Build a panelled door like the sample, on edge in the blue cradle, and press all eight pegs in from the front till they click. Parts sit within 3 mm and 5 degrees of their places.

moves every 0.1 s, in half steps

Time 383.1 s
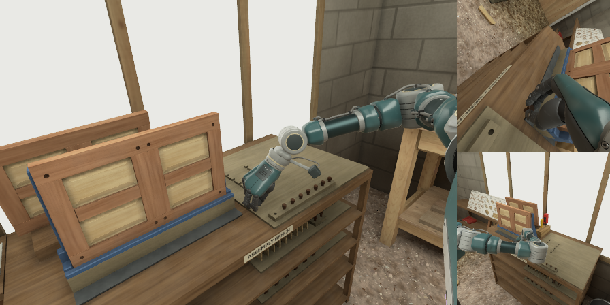C525 R511622410481592535423508437005t516536624i524555625m506557625r490541556l478541551e617555409

R404492447548490526500r500502499l500501500
R402496448548490526500
R398500447550490527500
R392504447552492528500
R385508447555492529500e405592473
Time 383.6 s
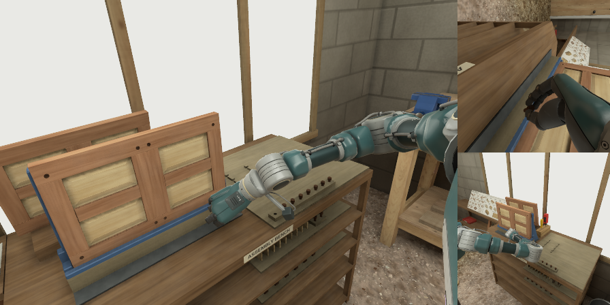C525 R482621398458561567425518437005t516536624i524555625m506557625r490543556l478542551e598572409

R384512450557492530500
R386512455557490530500
R393514462557490530500
R402512470556490527500
R427510479545492521500
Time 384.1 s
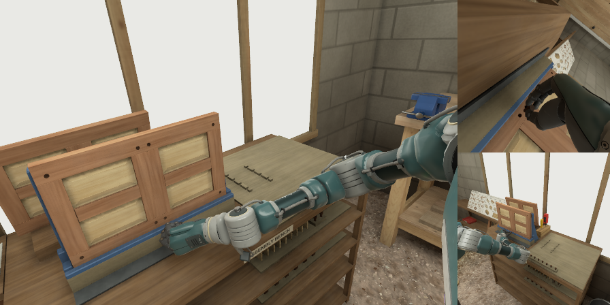C525 R453622389442511581424529442005t516536624i524555625m506557625r490543556l478542551e575594395

R451506488530496516500
R477504498516498508500
hold
R502502501
hold
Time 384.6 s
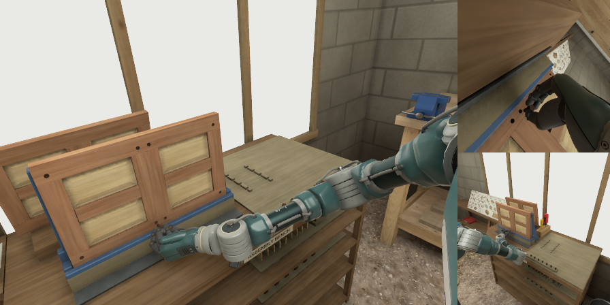C525 R449622388441500581423531444005t516536624i524555625m506557625r490543556l478542551e571599390

R501500498
R499500504502498501500
R499502508
R498504510502496501500
R499504508
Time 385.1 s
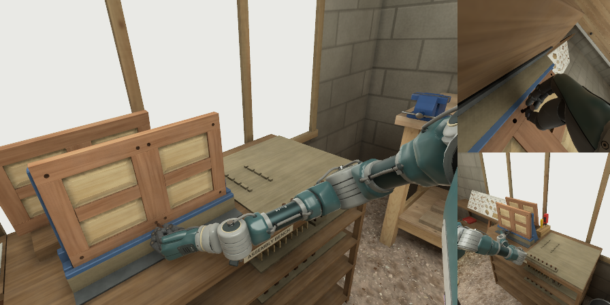C525 R448623390439499579424531442005t516536624i524555625m506557625r490543556l478542551e572599390

R499502508502496501500
R499502508
R498500506
R495498502
R494496500
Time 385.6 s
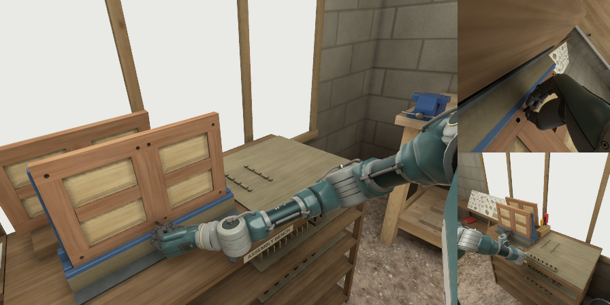C525 R447623392438499578425531441005t516536624i524555625m506557625r490543556l478542551e572598391

R496498499
R498498499
R496498500
R495498502
R496498505
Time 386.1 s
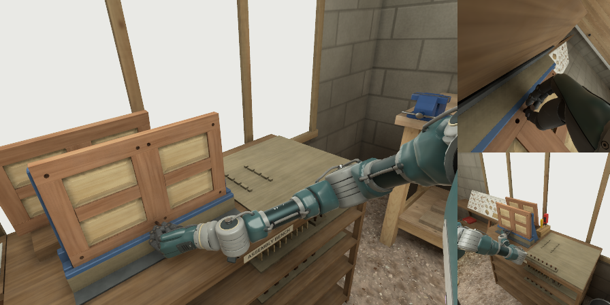C525 R447623392438499578425531441004t516536624i524555625m506557625r490543556l478542551e571598391

R501498498t499512496i499495498
hold
hold
hold
hold
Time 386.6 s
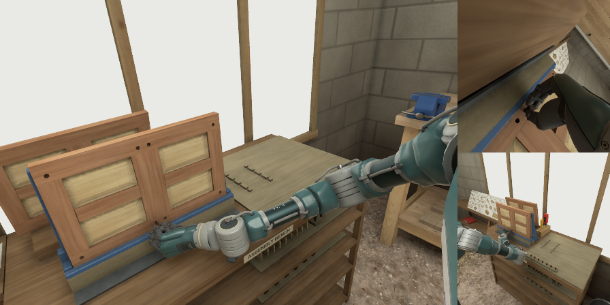C525 R447623392438499578425531441005t515536624i524555625m506557625r490543556l478542551e571598391

hold
hold
R501498496501498498500
R501496496
R499496497
hold
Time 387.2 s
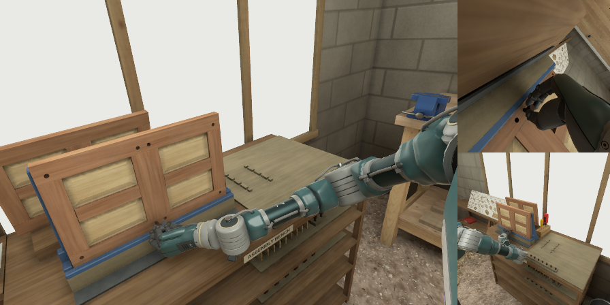C525 R447623392437499578426532441005t515536624i524555625m506557625r490543556l478542551e571597391

R498498499
R497498501
R497498503
R497498503
R497498501
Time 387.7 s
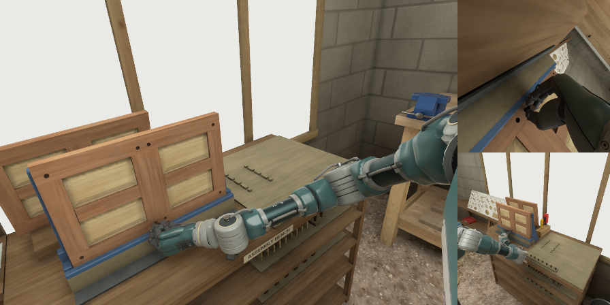C525 R446623393437499578426532441005t515536624i524555625m506557625r490543556l478542551e571597391

R497498501
R497498503
R496498505
R496498505
R495498507
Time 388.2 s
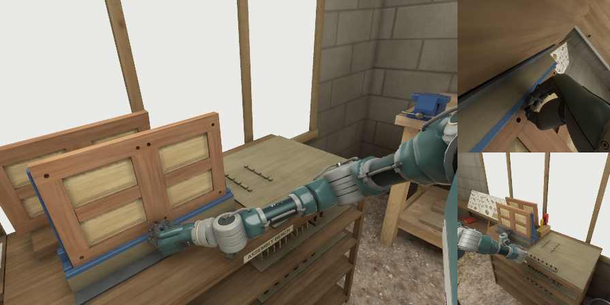C525 R445623394437499578426532441004t515536624i524555625m506557625r490543556l478542551e570597391

hold
hold
R501500498
hold
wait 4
R500498500t501515495i498494498m499491496
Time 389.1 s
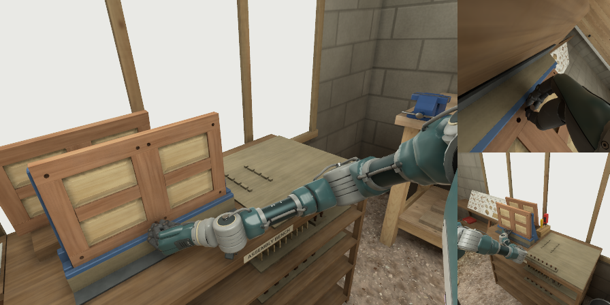C525 R445623394437499578426532441004t515536624i524555625m506557625r490543556l478542551e570597391

R499498502499500502500m499491495
R499498504t501516494i498493497
R497498503
R497498503
R497498503
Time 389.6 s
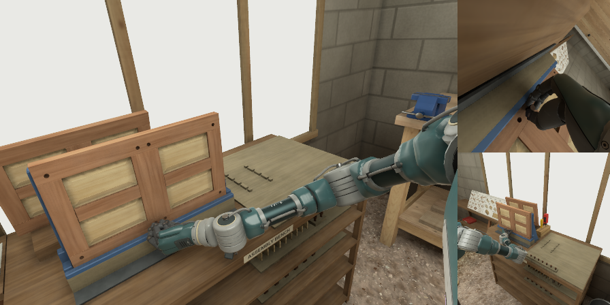C525 R445623394437499578426531440004t515537624i523555625m505556624r490543556l478542551e570597391

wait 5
R497498503
hold
R496498505
Rt500513496i499494498m500493497
Rt500504499i500498500m500498499
R497496503t500499500i500501500m500501500
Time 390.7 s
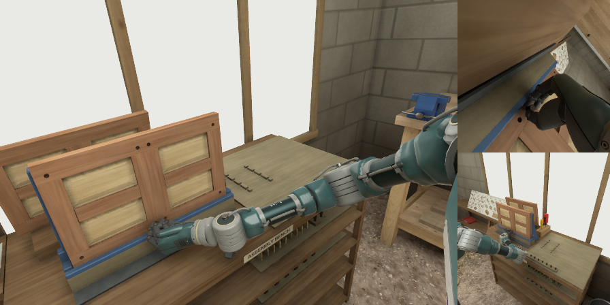C525 R445623395437499578426531440005t515536624i524555625m505557625r490543556l478542551e570597391

R499496502t500499500i500502500
R499494502t500499500i500503500m500502500
R500494500t500498500i500504500m500503500
R501494496t500497500i500505501m500504500
R510494485i500505501
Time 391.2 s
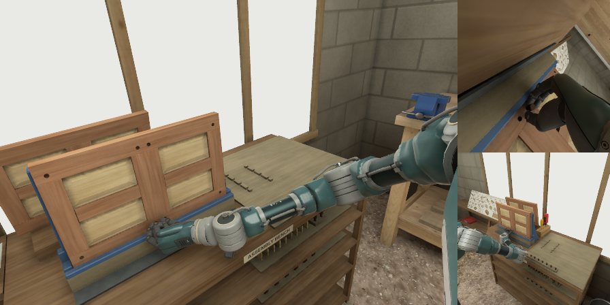C525 R445622395437499578426531441011t515533624i524558625m505560625r490543556l478542551e570597391

R519496473t500503500m501499501r500497510l501497509
R515496476t500505500m501497501
R507494488m501496500
R501492496t500504500m500495500r500500503
R501494498t500504500m500495500
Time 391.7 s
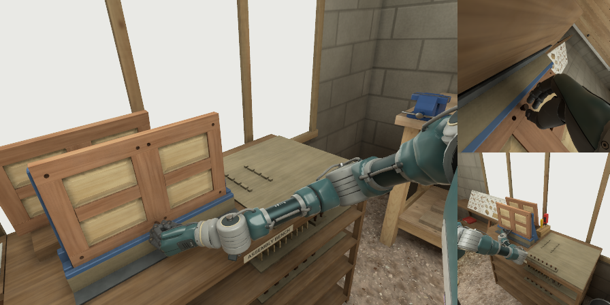C525 R447621392437499578426531441006t515537624i523561625m506557625r490540566l479539560e572597391

Rm500495500
R501498496t500503500m500495500
Rt500503500m500496500
Rt499500500i500499500m500499500
Rt500505498i500496499m499497498r500500499l500500499
Rt501512495i499492498m499494496r500500497l500500497
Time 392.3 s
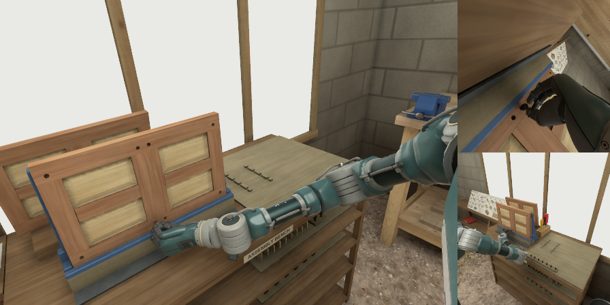C525 R447621391437499578426531441001t515541624i523561625m507551626r490540566l479539560e572597392

Rt502519492i499490497m499491495l501500497
Rt501513495i499494498m500493496r500500497l501501497
Rt500506498i500499500m500495498
Rt499501499i500501500m500499499
Rt499493501i500503501m500506500r500500502l500500502
